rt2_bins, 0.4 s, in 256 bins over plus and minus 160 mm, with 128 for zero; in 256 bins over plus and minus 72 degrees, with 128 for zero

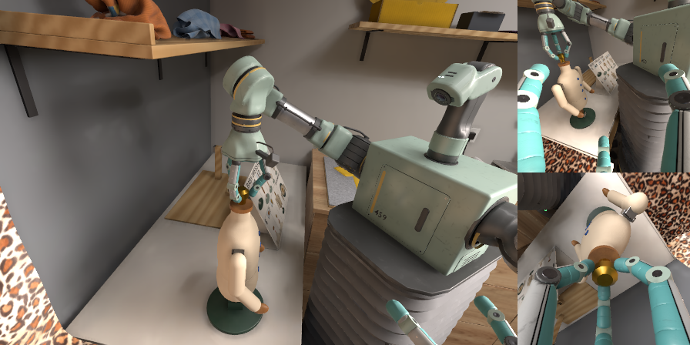R 436 -180 408, 0 0 -100, 93 -35 0, 31, tips 0 -22 147, 22 12 147, -20 12 147. L 353 215 405, -28 -96 -7, -90 23 37, 142, tips 0 82 147, 71 -41 147, -71 -41 147. Base. Camera 670 281 731, -45 -76 -47, -88 47 8

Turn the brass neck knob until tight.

0 129 129 128 128 128 43 230 128 137 125 117 122 122 139 122 122 128 128 128 128 128 128 0 128 128 128 128 128 128 128 128 128 128 128 128
